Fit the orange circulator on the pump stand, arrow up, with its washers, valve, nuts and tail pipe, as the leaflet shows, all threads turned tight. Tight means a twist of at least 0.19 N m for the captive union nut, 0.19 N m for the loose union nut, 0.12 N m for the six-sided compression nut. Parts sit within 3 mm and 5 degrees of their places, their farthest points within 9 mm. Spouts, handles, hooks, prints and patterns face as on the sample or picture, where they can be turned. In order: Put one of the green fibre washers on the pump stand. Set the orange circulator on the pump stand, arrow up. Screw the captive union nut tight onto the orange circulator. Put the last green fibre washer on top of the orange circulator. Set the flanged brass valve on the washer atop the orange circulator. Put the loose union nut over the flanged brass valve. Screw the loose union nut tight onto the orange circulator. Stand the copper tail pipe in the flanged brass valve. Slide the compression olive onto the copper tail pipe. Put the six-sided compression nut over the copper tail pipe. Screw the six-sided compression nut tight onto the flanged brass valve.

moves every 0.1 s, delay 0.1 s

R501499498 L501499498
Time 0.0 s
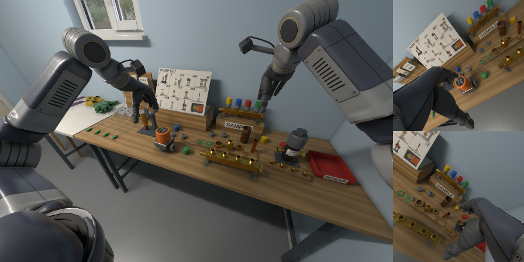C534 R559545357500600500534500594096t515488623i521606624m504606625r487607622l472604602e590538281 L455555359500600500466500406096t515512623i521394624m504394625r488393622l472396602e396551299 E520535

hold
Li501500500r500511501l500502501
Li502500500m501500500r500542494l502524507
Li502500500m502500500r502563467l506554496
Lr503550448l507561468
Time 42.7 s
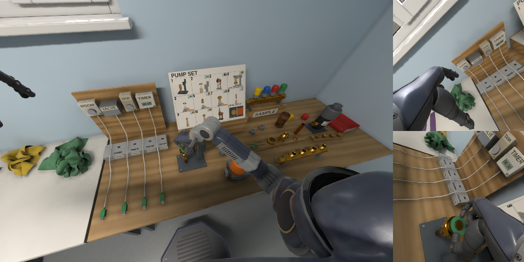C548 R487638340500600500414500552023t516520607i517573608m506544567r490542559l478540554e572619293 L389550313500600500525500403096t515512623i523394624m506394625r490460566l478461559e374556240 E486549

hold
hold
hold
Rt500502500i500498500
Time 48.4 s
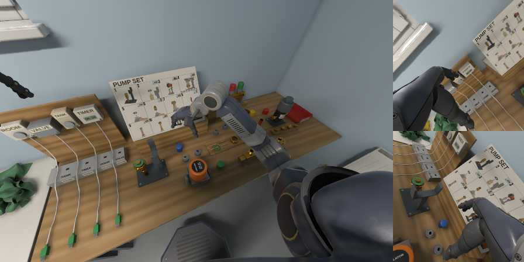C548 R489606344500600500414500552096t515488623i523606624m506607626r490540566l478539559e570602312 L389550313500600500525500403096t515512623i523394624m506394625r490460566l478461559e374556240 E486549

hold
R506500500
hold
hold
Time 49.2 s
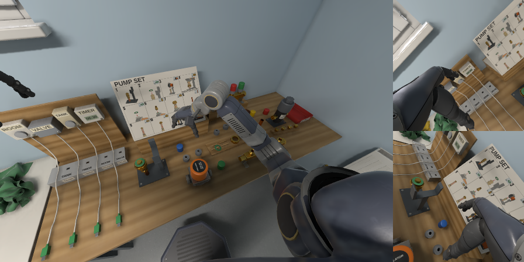C548 R490606344500600500414500552096t515488623i523606624m506607626r490540566l478539559e571602312 L389550313500600500525500403096t515512623i523394624m506394625r490460566l478461559e374556240 E486549

hold
hold
hold
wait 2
R508501485500496500500
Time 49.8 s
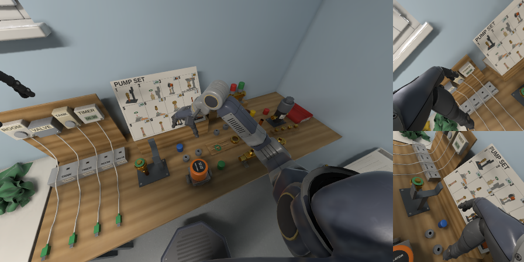C548 R489606344500600500414500552096t515488623i523606624m506607626r490540566l478539559e570602312 L389550313500600500525500403096t515512623i523394624m506394625r490460566l478461559e374556240 E486549

R516503469500492500500
R522505458500489500500
R524508453500487500500
R523516456500486500500e516523466
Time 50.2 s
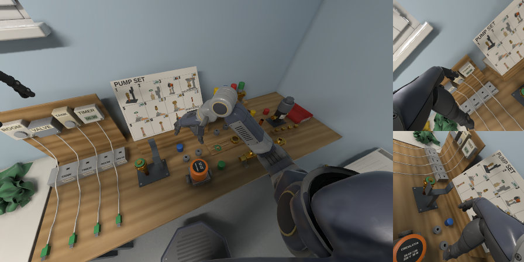C548 R495608333500600500410500543096t515488623i523606624m506607626r490540566l478539559e575607306 L389550313500600500525500403096t515512623i523394624m506394625r490460566l478461559e374556240 E486549

R520525462500486500500e513525460
R513528475499489500500e506523463
R505525488499493499500e500517472
R502515496e499508485
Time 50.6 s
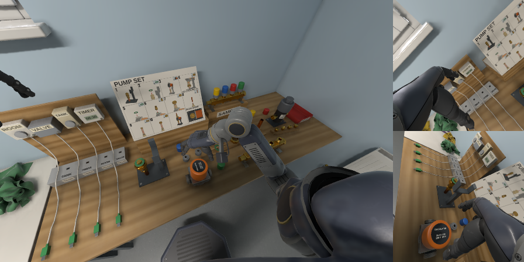C548 R503617318499600500403499525096t515488623i523606624m506607626r490540566l478539559e579618289 L389549313500600500525500403096t515512623i523394624m506394625r490460566l478461559e374556241 E486549

R501505499e500502496
R501501499500500500500e501500501
hold
R501499499
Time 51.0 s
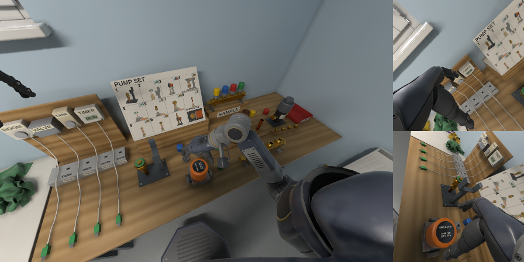C548 R503621317500600500402500522096t515488623i523606624m506607626r490540566l478539559e579621285 L389550313500600500525500403096t515512623i523394624m506394625r490460566l478461559e374556240 E486549

hold
hold
hold
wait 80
R501501499500495500500
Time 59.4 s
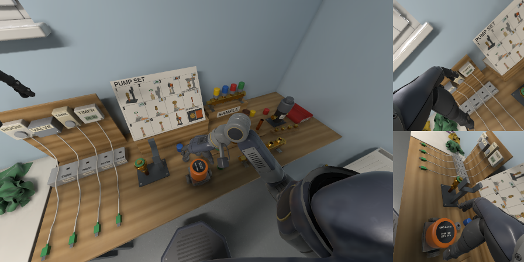C548 R503621317500600500402500522096t515488623i523606624m506607626r490540566l478539559e579620286 L389549313500600500525500403096t515512623i523394624m506394625r490460566l478461559e374556241 E486549

R502502499500489500500
R502503500500486500500
R502503500500484501500
R501503499500483501500
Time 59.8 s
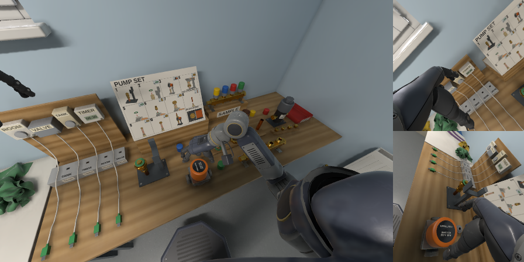C548 R504622317500600500400500502096t515488623i523606624m506607626r490540566l478539559e580619287 L389549313500600500525500403096t515512623i523394624m506394625r490460566l478461559e374556240 E486549

R501503499500483500500
R502503499500483500500
R502504499500482500500
R502504498500482500500
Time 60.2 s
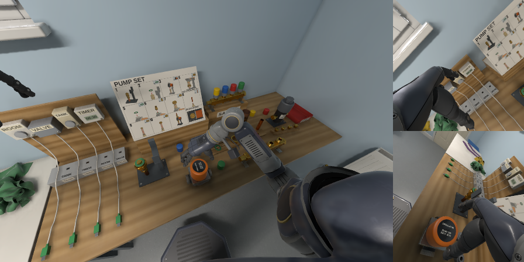C548 R504624317500600500402500478096t515488623i523606624m506607626r490540566l478539559e581617290 L389549313500600500525500403096t515512623i523394624m506394625r490460566l478461559e374556240 E486549

R501503498500483500500
R502503499500483500500
R501503499500483500500
R501503499500483500500e500490513
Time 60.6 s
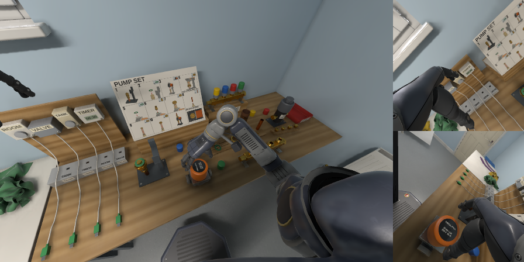C548 R504626316500600500412500453096t515488623i523606624m506607626r490540566l478539559e580614295 L389549313500600500525500403096t515512623i523394624m506394625r490460566l478461559e374556240 E486549

R502504499500483500500e503486515
R502504499500483500500e505482516
R502503499500483501500e504480517
R502503499500483501500e502481517
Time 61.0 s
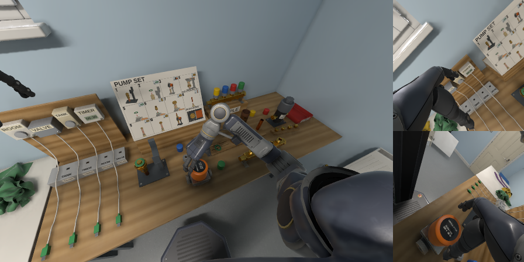C548 R504627316500600500427500431096t515488623i523606624m506607626r490540566l478539559e581608301 L389550313500600500525500403096t515512623i523394624m506394625r490460566l478461559e374556240 E486549

R501504499500483500500
R501506499500483500500e496485514
R502510499500484500500e498484513
R502518499500488500500e498493507
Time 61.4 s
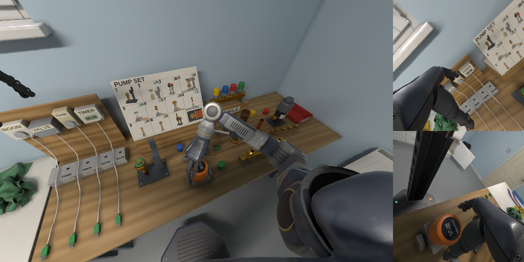C548 R505630316500600500448499415096t515488623i523606624m506607626r490540566l478539559e581601308 L389550313500600500525500403096t515512623i523394624m506394625r490460566l478461559e374556240 E486549

R501523499500493500500
R501521499501496500500
R501515498
R501507499500499500500
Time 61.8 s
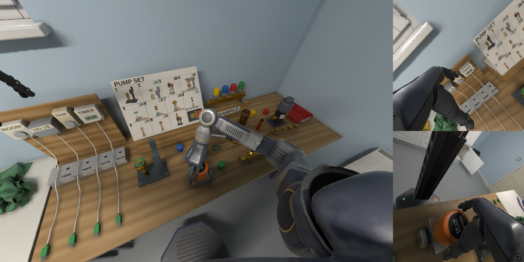C548 R505639316500600500457500410096t515488623i523606624m506607626r490540566l478539559e580601308 L389549313500600500525500403096t515512623i523394624m506394625r490460566l478461559e374556240 E486549

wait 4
R501499499
hold
R500499499
hold
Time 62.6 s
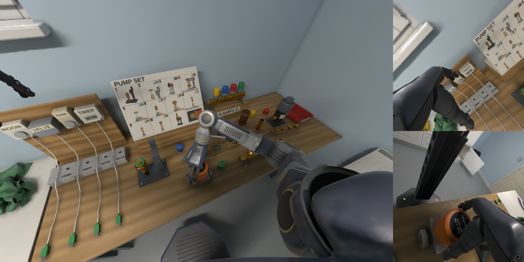C548 R505640316500600500458500409096t515488623i523606624m506607626r490540566l478539559e579601309 L389549313500600500525500403096t515512623i523394624m506394625r490460566l478461559e374556240 E486549

hold
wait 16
Rt500504502i500498501m500498500
R502500500t500511502i500495501m500495500
Rt500509501
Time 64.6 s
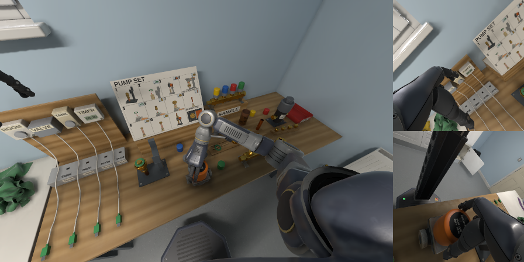C548 R505640316500600500458500409096t515489623i523604625m506605625r490540566l478539559e579601309 L389549313500600500525500403096t515512623i523394624m506394625r490460566l478461559e374556240 E486549

Rt500505500i500495500m500495500
Rt501500501i500495500m500495500
Ri500495500m500495500
Ri500495500m500495500
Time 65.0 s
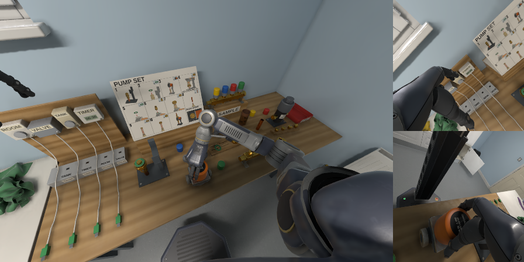C548 R505640316500600500458500409091t515492624i523597625m506599625r490540566l478539559e579601308 L389549313500600500525500403096t515512623i523394624m506394625r490460566l478461559e374556240 E486549

Ri500495500m500495500
Ri500495500m500495500
Ri500501500m501495500
Ri500499500m501500500
Rt500515503i500492501m500494500r500500499l501500499
Rt500531503i499484500m500486498r500500497l501500497
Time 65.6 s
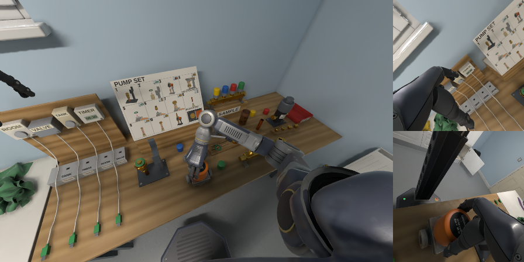C548 R505640316500600500458500409087t515492624i523594625m506593625r490540566l478539559e579601309 L389549313500600500525500403096t515512623i523394624m506394625r490460566l478461559e374556240 E486549

Rt501542500i499478499m499480497
Rt501537500m500480497r500500497l501500497
Rt501535499i498477499m500478497r500500497l501501498
R501500499501500500500l501501498
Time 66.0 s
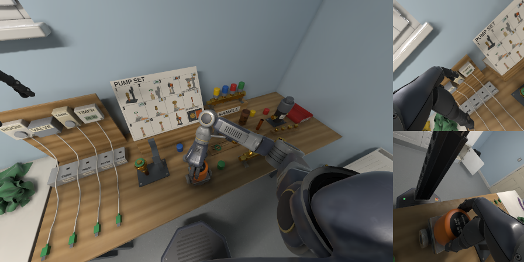C548 R505640316500600500458500409076t515501626i524592625m506592625r490540563l479539556e579601309 L389549313500600500525500403096t515512623i523394624m506394625r490460566l478461559e374556240 E486549

Rr500500497l500500498
hold
Rr500501497l500500498
hold
hold
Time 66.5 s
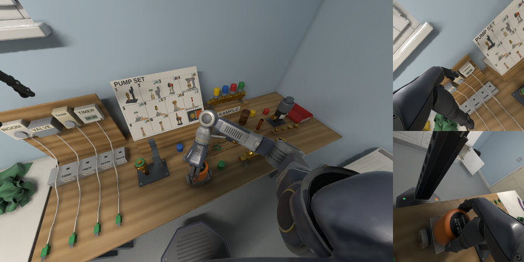C548 R505640316500600500458500409076t515500626i524591625m506592625r490540558l479540553e579601308 L389549313500600500525500403096t515512623i523394624m506394625r490460566l478461559e374556240 E486549

R501498498501506500500r500501498l500501499
R501497498501511499500
R500496498501513500500
R500496497501514500500r499501499l500501499
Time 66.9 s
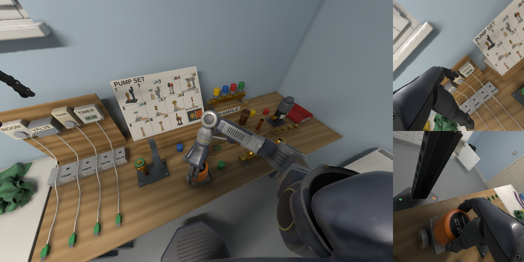C548 R505640316500600500448500414076t515500626i524591625m507592625r490541557l478541552e581603306 L389549313500600500525500403096t515512623i523394624m506394625r490460566l478461559e374556240 E486549

R501497498501516500500
R501497498501516500500e510503489
R501497498501516500500
R501497498501517499500
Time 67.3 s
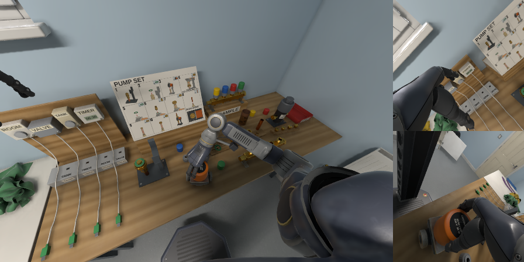C548 R505640315500600500430500429076t515500626i524591625m507592625r490542556l478542551e585606301 L389549313500600500525500403096t515512623i523394624m506394625r490460566l478461559e374556240 E486549

R501496498501517499500
R501497498501517500500
R501497498501518500500
R502497498501518499500
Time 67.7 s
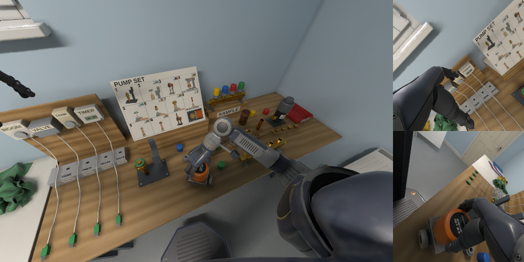C548 R505640315499600500414499449076t515500626i524591625m507592625r489542556l478542551e588610294 L389550313500600500525500403096t515512623i523394624m506394625r490460566l478461559e374556240 E486549

R502497498500518499500t504535499r500501500
R502497497500519499500e505506484
R502497497501519499500
R502497497501518500500
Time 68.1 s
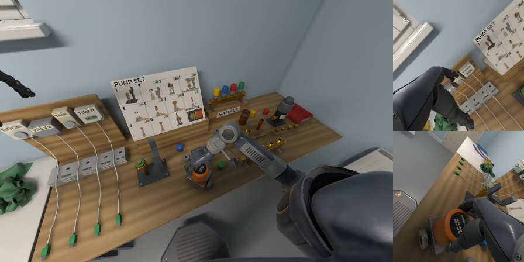C548 R506640314500600500402500479076t516500626i524591625m507592625r490543556l478542551e591615283 L389550313500600500525500403096t515512623i523394624m506394625r490460566l478461559e374556240 E486549

R501497498501518500500
R501497498500518499500
R501497499500517499500
R501497499500517499500
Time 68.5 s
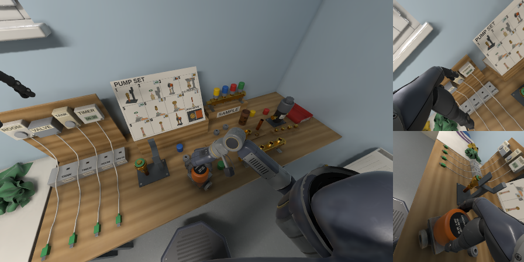C548 R506640314500600500400500502076t516500626i524591625m507592625r490543556l478542551e590618277 L389550313500600500525500403096t515512623i523394624m506394625r490460566l478461559e374556240 E486549

R501499499500517499500
R501501499500516500500
R502500499501515499500e497505489
R502500499500514499500
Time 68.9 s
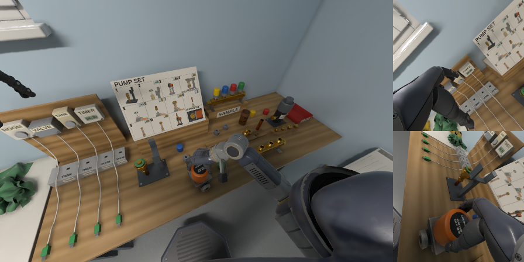C548 R505640314499600500404499527076t515500626i524591625m507592625r490543556l478542551e588622270 L389550313500600500525500403096t515512623i523394624m506394625r490460566l478461559e374556241 E486549

R501500499500514500500
R501500499500513500500
R501500499500508499500
hold
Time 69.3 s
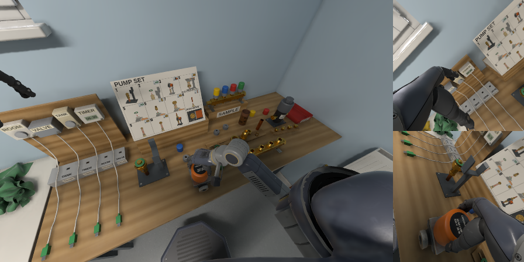C548 R506640314499600501410499544076t515500626i524591625m507592625r490543556l478542551e587623265 L389550313500600500525500403096t515512623i523394624m506394625r490460566l478461559e374556241 E486549

hold
Rt502527501i498483500m500485498
Rt500509501i499495500m500495500
Rt499500500i500501500m500501500
